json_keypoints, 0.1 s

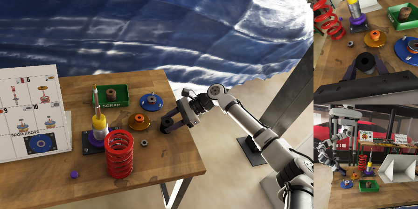R 768 -124 774, 13 78 -61, 99 -15 1, 47. Camera 320 185 1446, 60 -34 -73, -40 -91 10
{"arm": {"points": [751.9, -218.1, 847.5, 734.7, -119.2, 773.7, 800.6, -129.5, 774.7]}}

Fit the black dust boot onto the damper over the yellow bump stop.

{"arm": {"points": [751.9, -218.0, 851.1, 742.1, -120.4, 777.3, 793.1, -128.4, 778.1]}}
